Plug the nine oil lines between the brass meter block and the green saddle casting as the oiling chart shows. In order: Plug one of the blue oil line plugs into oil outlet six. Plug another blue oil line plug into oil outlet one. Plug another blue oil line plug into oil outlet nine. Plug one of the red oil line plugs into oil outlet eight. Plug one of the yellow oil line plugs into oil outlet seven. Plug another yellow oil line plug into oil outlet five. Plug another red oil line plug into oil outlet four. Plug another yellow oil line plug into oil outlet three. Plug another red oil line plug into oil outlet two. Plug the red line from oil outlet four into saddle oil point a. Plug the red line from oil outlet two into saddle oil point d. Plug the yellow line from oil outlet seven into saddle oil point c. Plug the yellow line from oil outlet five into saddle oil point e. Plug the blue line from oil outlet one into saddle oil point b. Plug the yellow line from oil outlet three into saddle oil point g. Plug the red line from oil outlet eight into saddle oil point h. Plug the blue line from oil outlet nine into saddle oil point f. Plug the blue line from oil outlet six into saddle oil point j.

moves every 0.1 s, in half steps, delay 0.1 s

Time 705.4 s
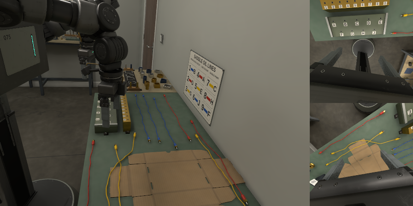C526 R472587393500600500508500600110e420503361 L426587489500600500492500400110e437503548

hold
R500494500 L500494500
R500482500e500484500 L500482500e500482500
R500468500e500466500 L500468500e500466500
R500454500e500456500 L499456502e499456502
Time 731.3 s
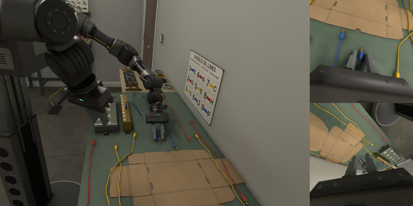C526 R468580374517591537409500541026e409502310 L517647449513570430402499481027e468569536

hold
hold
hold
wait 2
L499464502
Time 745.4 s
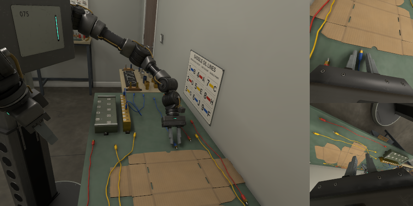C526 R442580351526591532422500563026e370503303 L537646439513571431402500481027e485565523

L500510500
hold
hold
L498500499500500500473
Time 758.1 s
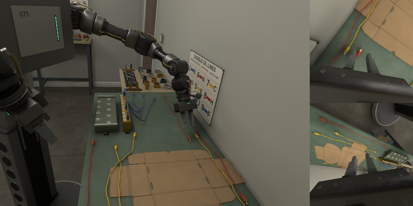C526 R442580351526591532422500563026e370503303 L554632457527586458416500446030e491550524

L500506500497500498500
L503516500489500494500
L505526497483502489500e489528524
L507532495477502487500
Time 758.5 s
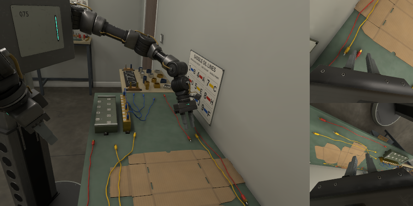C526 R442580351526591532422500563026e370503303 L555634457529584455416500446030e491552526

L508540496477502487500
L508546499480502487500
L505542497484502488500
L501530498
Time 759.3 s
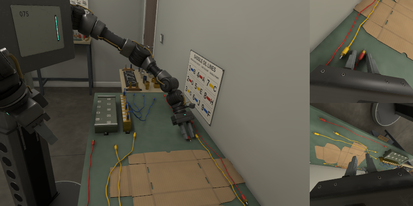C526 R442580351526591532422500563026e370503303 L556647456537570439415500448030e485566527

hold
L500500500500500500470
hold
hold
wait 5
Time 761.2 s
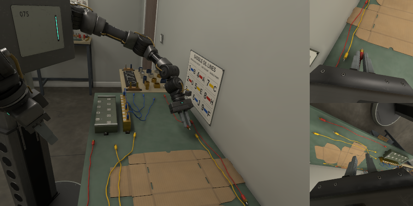C526 R442580351526591532422500563026e370503303 L550629457534571439406517469011e487554540

L436468511521564463500
L436470511521564463500
L435468512521564460500
L435468512518564461500
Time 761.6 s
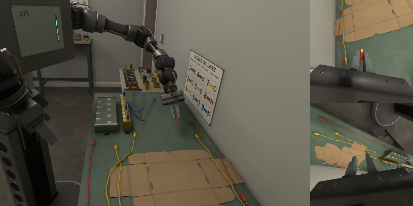C526 R443580351526591532422500563026e370503303 L536622459525574437413545519011e488544549

L435468512515566461500e495454532
L435468512514566460500
L436468511511564460500
L439468510510564462500
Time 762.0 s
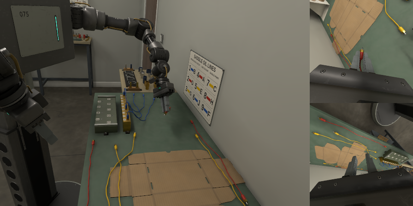C526 R442580351526591532422500563026e370503303 L522615462516575435450563560011e487535557

L444472510507558465500
L453476509506548469500
L465482506504536478500
L475488503502526484500e498482506
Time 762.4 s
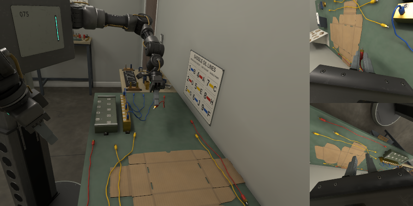C526 R442580351526591532422500563026e370503303 L510609464509575435494566575011e484529562

L483492502500516490500
L492494501501508496500
L496498502501504498500
hold
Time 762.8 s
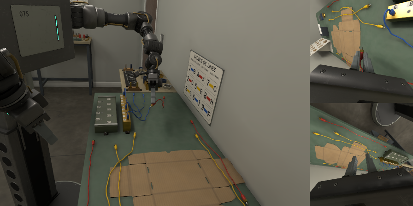C526 R442580351526591532422500563026e370503303 L507607465507575434506565576011e484526563

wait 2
B500500501
B500500511
B500500529
R502500504 B500500545
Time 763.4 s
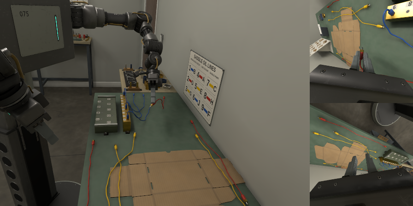C526 R444580352526591532422500562026e372503303 L507607466508575435506565576011e483526565

L502500507 B500500552
B500500547
B500500532
hold
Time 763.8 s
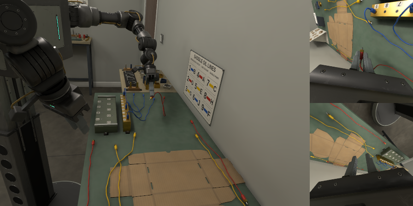C526 R459580365521591535413500550026e394503306 L505607487517575436495565575011e467526581

R496500489 L497498490
hold
R500500497
hold
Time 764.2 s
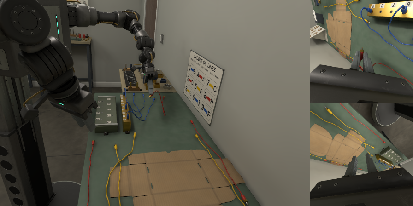C526 R461580366520591536412500548026e398503307 L504607489518575437493565576011e465526583

hold
hold
hold
R498502496
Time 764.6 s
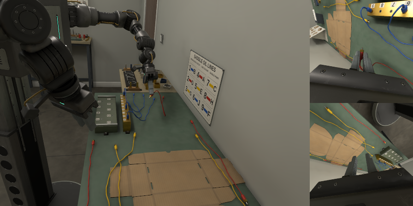C526 R461579367520591536412500548026e398503307 L505608490518575437493565575011e465526583

hold
hold
R500498503
hold
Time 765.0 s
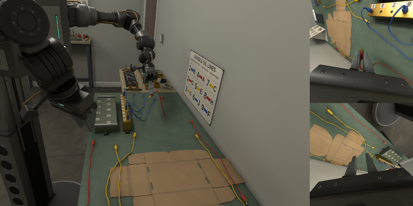C526 R461580366520591536412500548026e397503307 L505607490518575437493565576011e465526583

hold
hold
hold
L488498503503518490500
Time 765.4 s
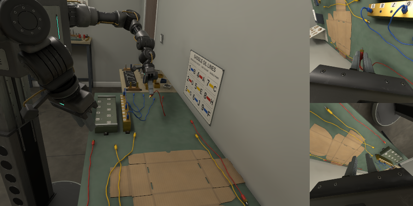C526 R461580367520591536412500548026e397503307 L505607490518575437493565576011e465526583

L475498506506536477500
L467496507505548468500
L461496508506558464500
L458496508506562459500
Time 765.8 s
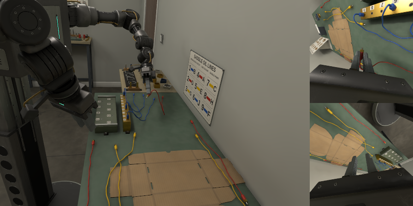C526 R461580367520591536412500548026e397503307 L500607491515575435521562576011e463526585

L458496508505560458500e493488512
L458496508502560458500
L457496507502562458500
L458496508499562459500
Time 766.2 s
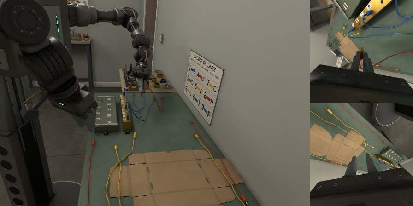C526 R461580367520591536412500548026e397503307 L491606492508574433570544556011e460523588

L458496508498562458500
L458498508496560456500
L459504504495556458500
L466526491496542469500e497524500
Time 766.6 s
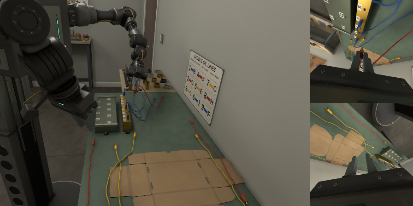C526 R461580367520591536412500548026e397503307 L482605494500572430597517517011e457523591

L476546482498526480500e510540487
L488544483499512492500e514534483
L496528489500504497500e511520486
L499514494
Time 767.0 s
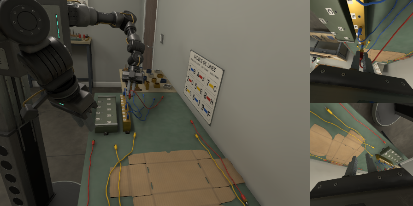C526 R461580367520591536412500548026e398502307 L476613491496571429600500494011e459529589

L498508496
L498502499
hold
hold
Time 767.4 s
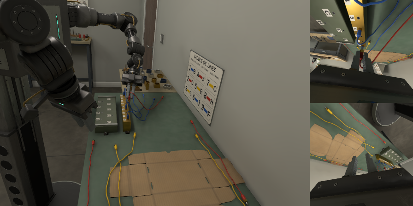C526 R461580367520591536412500548026e398503307 L476615490496571429600500494011e460531588

hold
L498502483
L497502465
L495504451
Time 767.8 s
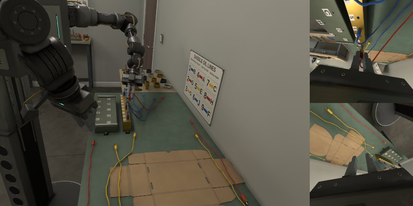C526 R461580367520591536412500548026e398503307 L476615489496571429600500494011e460531587

L495512445
L496528456
L498542473
L500546487e511530476
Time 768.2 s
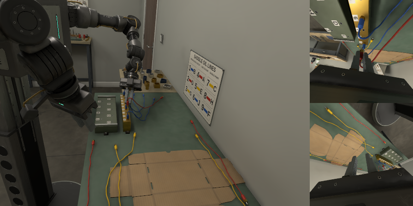C526 R461580366520591536412500548026e398503307 L475619479495571430600500494011e466535580

L498538499e505520487
L499526502
L500516500
L498510499
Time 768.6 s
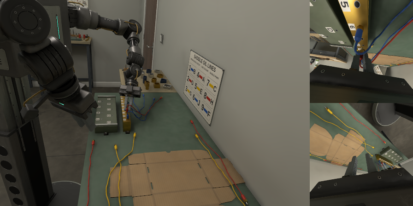C526 R461580367520591536412500548026e397503307 L475627477495571429600500494011e468540576

L500508500
L500508500
L499508502
hold
